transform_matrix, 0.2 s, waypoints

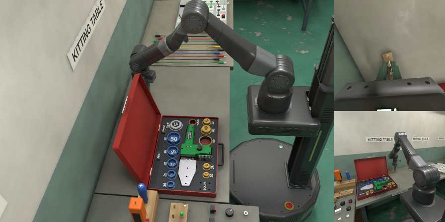R 678 -99 50, 1 0 -100, -98 18 0, 14. Base. Camera 313 1118 1191, 15 -68 -72, -99 -12 -9
matrix: -0.182 -0.983 0.005 0.678 -0.983 0.182 0.005 -0.099 -0.005 -0.004 -1.000 0.050; gripper: 0.014
base: 0.000 0.000 0.000

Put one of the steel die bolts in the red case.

matrix: -0.179 -0.984 0.002 0.678 -0.984 0.179 0.005 -0.099 -0.005 -0.001 -1.000 0.050; gripper: 0.000
